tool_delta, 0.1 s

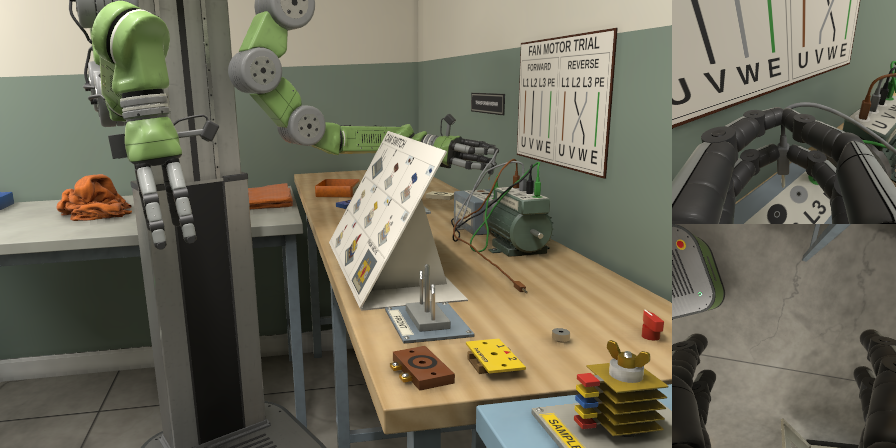R -238 186 764, 9 100 -4, 37 -7 -93, 126, tips 18 -74 147, 18 74 147, -18 74 147, -18 -74 147. L 383 201 1435, 84 16 -53, -54 8 -84, 0, tips 18 3 147, 18 -6 147, -18 -11 146, -18 10 145. Base. Camera 381, -1 24 97, 100 4 0

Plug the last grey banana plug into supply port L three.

R500500500r500500500 L482514504509515492500t500461467i500551450m500549456r500451458
